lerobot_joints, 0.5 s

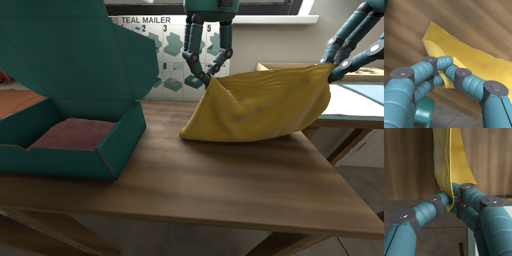R joints 55 103 -43 122 109 -67 52, 387 -332 174, 7 26 -96, 96 -28 -1, 0, tips 0 -4 145, 12 5 147, -12 1 146. L joints 122 19 -96 75 -70 73 0, 460 -107 158, 0 1 -100, 23 -97 -1, 0, tips 0 3 142, 12 -2 144, -12 -7 145. Torso joints 447. Base. Head -12 38. Camera 190 -18 241, 77 -16 -61, -21 -98 0
{"right_j1.pos": 55.5, "right_j2.pos": 103.1, "right_j3.pos": -42.8, "right_j4.pos": 121.8, "right_j5.pos": 108.5, "right_j6.pos": -66.5, "right_j7.pos": 51.5, "right_grip.pos": 0, "right_thumb_x.pos": 0.0, "right_thumb_y.pos": -4.3, "right_thumb_z.pos": 145.4, "right_index_x.pos": 11.5, "right_index_y.pos": 5.0, "right_index_z.pos": 147.4, "right_middle_x.pos": -11.5, "right_middle_y.pos": 0.6, "right_middle_z.pos": 146.4, "left_j1.pos": 121.8, "left_j2.pos": 18.7, "left_j3.pos": -96.2, "left_j4.pos": 75.3, "left_j5.pos": -70.1, "left_j6.pos": 72.9, "left_j7.pos": 0.5, "left_grip.pos": 0, "left_thumb_x.pos": 0.0, "left_thumb_y.pos": 3.1, "left_thumb_z.pos": 141.9, "left_index_x.pos": 11.5, "left_index_y.pos": -1.8, "left_index_z.pos": 143.5, "left_middle_x.pos": -11.5, "left_middle_y.pos": -6.5, "left_middle_z.pos": 145.4, "t1.pos": 447.1, "forward.pos": 0.0, "left.pos": 0.0, "turn_left.pos": 0.0, "pan.pos": -12.0, "tilt.pos": 37.9}

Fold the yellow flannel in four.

{"right_j1.pos": 51.0, "right_j2.pos": 108.0, "right_j3.pos": -44.6, "right_j4.pos": 128.7, "right_j5.pos": 107.2, "right_j6.pos": -58.6, "right_j7.pos": 52.7, "right_grip.pos": 0, "right_thumb_x.pos": 0.0, "right_thumb_y.pos": 18.0, "right_thumb_z.pos": 131.6, "right_index_x.pos": 11.5, "right_index_y.pos": -13.6, "right_index_z.pos": 137.6, "right_middle_x.pos": -11.5, "right_middle_y.pos": -17.0, "right_middle_z.pos": 136.9, "left_j1.pos": 120.6, "left_j2.pos": 20.2, "left_j3.pos": -96.7, "left_j4.pos": 84.1, "left_j5.pos": -73.4, "left_j6.pos": 69.9, "left_j7.pos": -2.6, "left_grip.pos": 0, "left_thumb_x.pos": 0.0, "left_thumb_y.pos": -10.8, "left_thumb_z.pos": 133.9, "left_index_x.pos": 11.5, "left_index_y.pos": 8.0, "left_index_z.pos": 138.5, "left_middle_x.pos": -11.5, "left_middle_y.pos": 7.5, "left_middle_z.pos": 138.2, "t1.pos": 447.1, "forward.pos": 0.0, "left.pos": 0.0, "turn_left.pos": 0.0, "pan.pos": -12.1, "tilt.pos": 37.9}
